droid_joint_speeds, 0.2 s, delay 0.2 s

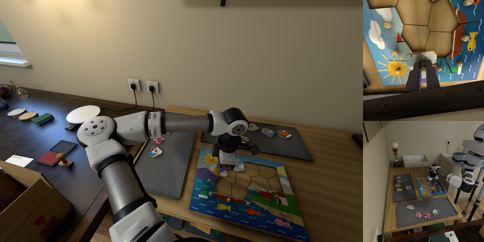R joints -53 98 84 129 79 90 9, 601 -75 76, 0 1 -100, -100 -9 0, 11. Torso joints 558. Base. Camera 255 15 561, 77 14 -62, 18 -98 0

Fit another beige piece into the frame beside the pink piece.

[0.17, -0.08, 0.18, -0.06, 0.16, -0.07, 0.17, 1.00, 0.000, 0.000, 0.000, 0.00]
